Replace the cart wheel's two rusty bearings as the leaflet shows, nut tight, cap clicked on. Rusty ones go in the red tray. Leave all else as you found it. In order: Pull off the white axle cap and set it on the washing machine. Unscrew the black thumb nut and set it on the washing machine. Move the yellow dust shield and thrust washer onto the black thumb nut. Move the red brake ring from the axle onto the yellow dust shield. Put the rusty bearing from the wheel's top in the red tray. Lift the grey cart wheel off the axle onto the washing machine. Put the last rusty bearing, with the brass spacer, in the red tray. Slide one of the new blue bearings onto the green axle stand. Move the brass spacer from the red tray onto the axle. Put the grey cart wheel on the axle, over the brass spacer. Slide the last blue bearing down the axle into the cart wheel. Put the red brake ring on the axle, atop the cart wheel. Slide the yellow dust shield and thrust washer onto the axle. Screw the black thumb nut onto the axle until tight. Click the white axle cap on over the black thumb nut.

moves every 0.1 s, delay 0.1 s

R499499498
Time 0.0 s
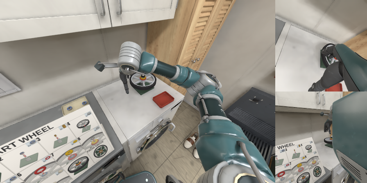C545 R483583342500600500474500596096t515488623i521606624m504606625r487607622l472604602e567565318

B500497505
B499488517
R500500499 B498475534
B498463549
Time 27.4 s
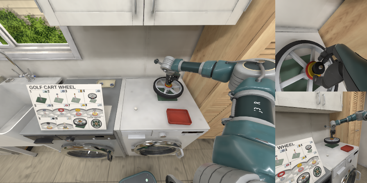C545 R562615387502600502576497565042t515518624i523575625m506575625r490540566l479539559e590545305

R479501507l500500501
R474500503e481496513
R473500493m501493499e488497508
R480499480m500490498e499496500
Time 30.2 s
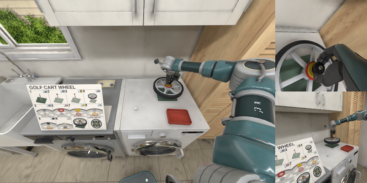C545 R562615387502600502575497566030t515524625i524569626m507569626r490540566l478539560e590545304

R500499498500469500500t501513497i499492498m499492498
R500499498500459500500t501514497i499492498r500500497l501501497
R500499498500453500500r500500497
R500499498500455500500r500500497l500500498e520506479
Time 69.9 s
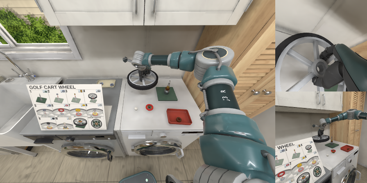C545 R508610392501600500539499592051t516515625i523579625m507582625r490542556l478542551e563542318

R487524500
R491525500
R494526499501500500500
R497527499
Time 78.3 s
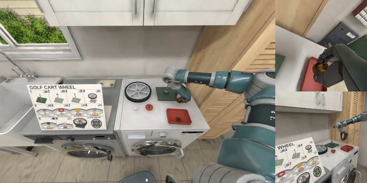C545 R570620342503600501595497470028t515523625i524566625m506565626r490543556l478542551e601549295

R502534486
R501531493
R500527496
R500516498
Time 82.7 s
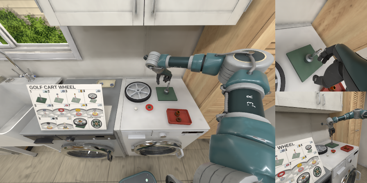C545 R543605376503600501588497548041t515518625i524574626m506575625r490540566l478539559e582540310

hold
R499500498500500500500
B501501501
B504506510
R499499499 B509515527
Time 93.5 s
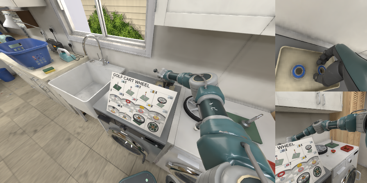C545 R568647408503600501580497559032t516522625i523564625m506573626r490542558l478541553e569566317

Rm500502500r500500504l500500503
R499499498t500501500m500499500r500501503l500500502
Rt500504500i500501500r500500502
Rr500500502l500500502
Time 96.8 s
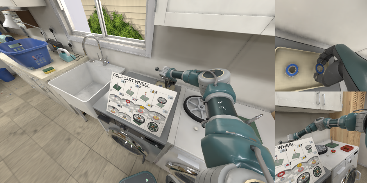C545 R570639404503600502580497559028t515525624i523566625m506569625r490540560l479539555e575559315

R495457489r500501497l500501498
R492456482500498500500
R488455475500497500500
R486457470499496500500r499501499l500501499
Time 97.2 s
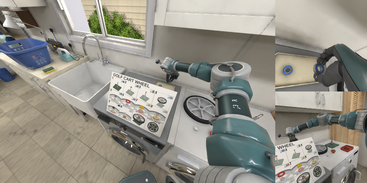C545 R568621401503600502580496560028t515525624i523566625m506569625r490541557l479540552e581550311

R486462469499496500500
R488471474
R491480481500498500500r500502499l500501500
R494490489
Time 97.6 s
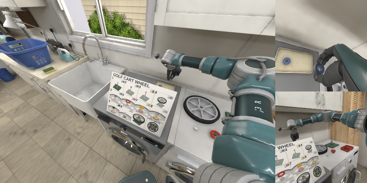C545 R563606390503600502577496564028t515525624i523566625m506569625r490542556l478541551e589543305

R497496495
hold
hold
B498498495
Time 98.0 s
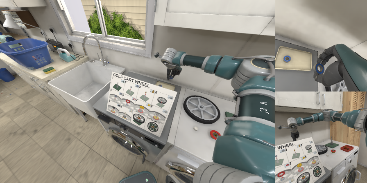C545 R562604387503600502576496565028t515525624i523566625m506569625r490543556l478542551e591542303

B492492482
B483484463
B474477446
B470473437
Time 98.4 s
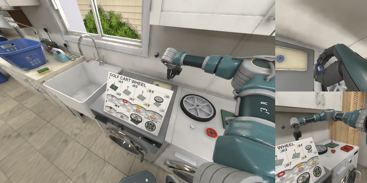C545 R562604387503600502576496565028t516525624i523566625m506569625r490543556l478542551e593542302

B471473438
B476477448
B483485464
B492493483
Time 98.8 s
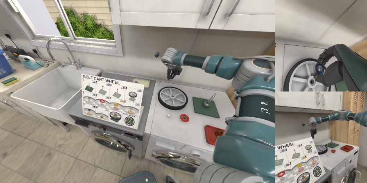C545 R561604387502600502576497565028t516525624i523566625m506569625r490543556l478542551e589542304

B495494487
B492486475
B485475454
B479467440
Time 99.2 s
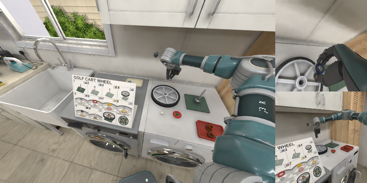C545 R561604387504600502576496565028t516525624i523566625m506569625r490543556l478542551e592542303

B477465435
B478468442
B484476456
B491487476
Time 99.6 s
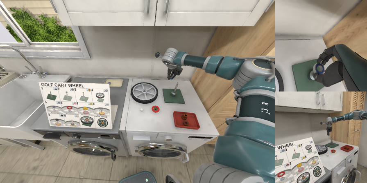C545 R562604387502600502576497565028t516525624i523566625m506569625r490543556l478542551e590543303

hold
hold
hold
hold
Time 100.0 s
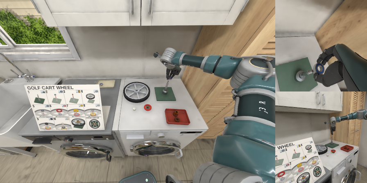C545 R561604387503600502576497565028t516525624i523566625m506569625r490543556l478542551e590542304

hold
hold
hold
hold
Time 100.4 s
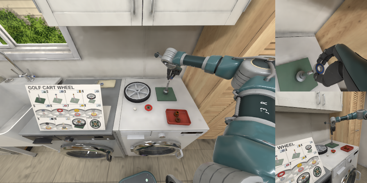C545 R562604387503600502576497565028t516525624i523566625m506569625r490543556l478542551e591542303

R496507498
R495513498
R496511498
hold
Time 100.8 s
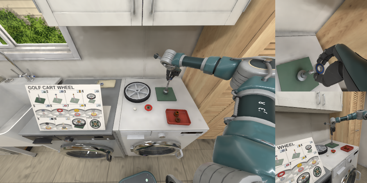C545 R561607387503600502576497565028t516525624i523566625m506569625r490543556l478542551e590543304

hold
R499499498
R499500499
R500507499
R501514499500500501500
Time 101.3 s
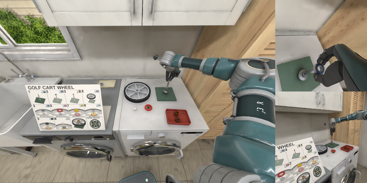C545 R560608387503600502576497565028t516525624i523566625m506569625r490543556l478542551e590544304

R501519498
R500519499
R499516499
R499513499
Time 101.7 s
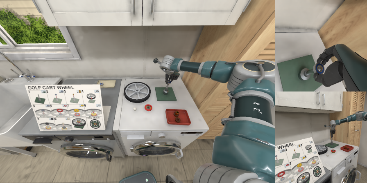C545 R561615387502600502576497565028t516525624i523566625m506569625r490543556l478542551e590546305

R499507498
hold
hold
R500508499
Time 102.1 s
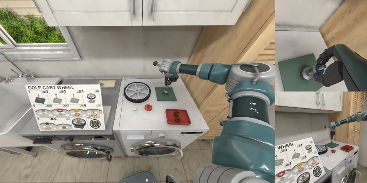C545 R561619387502600502576497565028t516525624i523566625m506569625r490543556l478542551e590548305

R500518499
R500524499
R500524499
R500521498
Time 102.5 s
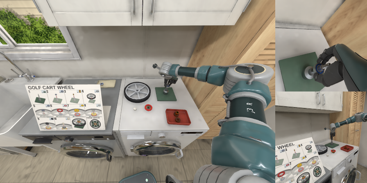C545 R561625387502600502576497565028t516525624i523566625m506569625r490543556l478542551e589550306

R500517498
R500508499
hold
hold
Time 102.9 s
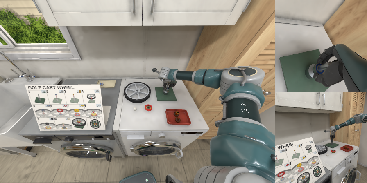C545 R561631387502600502576497565028t516525624i523566625m506568625r490543556l478542551e588553307

R500501499
Rt500509498i499496499m500495498
Rt500503500i500499500m500498500
Rt500499500i500501500m500501500
Ri500502500m500502500
Rt500499500i500502500m500503500
Rt500499500i500503500m500503500
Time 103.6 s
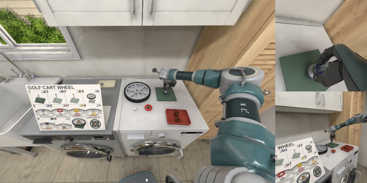C545 R561632387502600502576497565031t516522625i523567625m506569625r490543556l478542551e588553307

Rt500497500i500505500m500504500r500499501l500499501
Ri500505500r500500503l500500503
Rr500499504l501498505
Ri500502500r500497505l500499503
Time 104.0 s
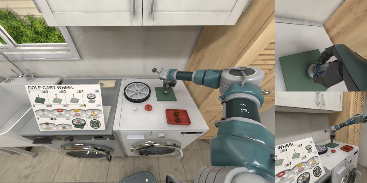C545 R561632387502600502576497565038t516520625i523572625m506573625r490543557l478541552e588553307

Rr500498506l501498504
Rr500500503
R499496498r500500503l501499503
R499484498r500500502
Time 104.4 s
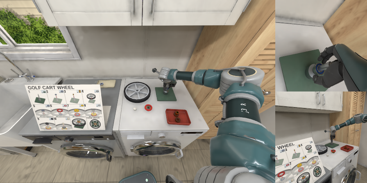C545 R561632387502600502576497565040t516519625i523574625m506574625r490541564l479539557e588553307

R499470499
R499458499r500500501l500500501e504482495
R499453498
R499450498
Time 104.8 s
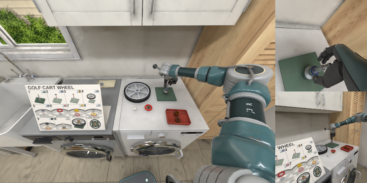C545 R561622387502600502576497565040t516519625i523574625m506574625r490541565l479539559e589549306

R499454494499502500500
R502468480500511500500
R505487463500522500500
R508507449500532500500
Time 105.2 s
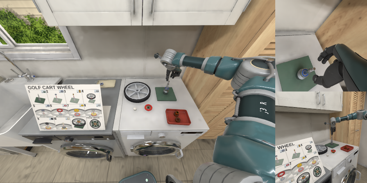C545 R561604384502600502580498560040t516519625i523574625m506574625r490540566l479539560e592543303

R509520440499537500500
R510526436499539499500
R511526435499540499500e512511491
R511526436500539500500e513511489
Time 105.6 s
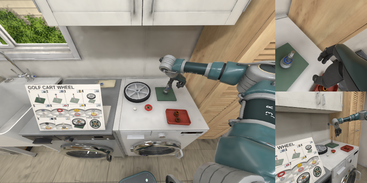C545 R565610362502600501599498517040t516519625i523574625m506574625r490540566l479539560e596545300

R510527439500538500500
R508529451499530500500
R505531466499522500500
R502531481499512500500
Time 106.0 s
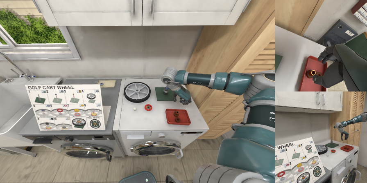C545 R569621339502600501595498468040t516519625i523574625m506574625r490540566l479539560e601550295

R500528491
R500517497
hold
hold
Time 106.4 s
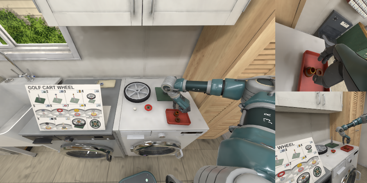C545 R570631334503600499591497458040t516519625i523574625m506574625r490540566l479539560e601554295

hold
R499506499t499506499i500496500m500496500
R500514499
R500519499t500505500i500496501m500496501
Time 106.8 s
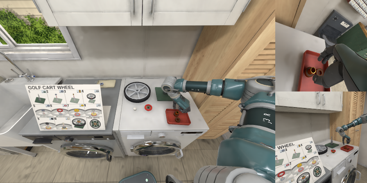C545 R570632335502600499591498458038t515520625i523573625m506573625r490540566l479539560e601554296

R500519499t500499500i500501500m500501500
R499517498t500504499i500498499m500498499r500500499l500501499
R500514498t500501500i500498500m500498500r500500501l500501500
R499509499t500502500i500498500m500498500r500499500
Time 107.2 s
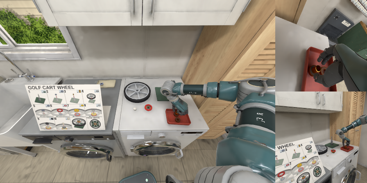C545 R570640335503600499591497458031t515524624i523570625m506570625r490540566l479539559e599557297

Rt500505500i500497500m500497500r500500498l501500499
Rt501510498i500494499m500495499r500500497l501500497
Rt500500501i500499500m500499500r500500501l500499500
Rt500498501i500499501m500499501
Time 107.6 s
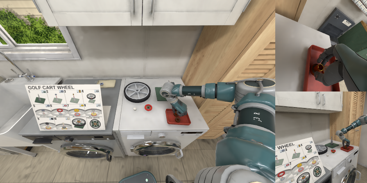C545 R570643335503600499591497458021t515530623i523566625m506566625r490540564l479540558e599558298

Rt499500501i500497501m500497501l500500502
Rt500504500m500496500
Rt500505500i500494500m500494500
Rt500504500i500494500m500495500
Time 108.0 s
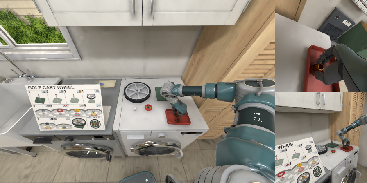C545 R570642335502600499591497458017t515531624i523563626m506563625r490540566l479539560e599558298

Rt500501499i500498499m500499499
Rt500506498i500497498m500499498r500500499l500500499
Rt501510497i499497498m500498498r500500497l500500497
R500497498m500497499l501500497
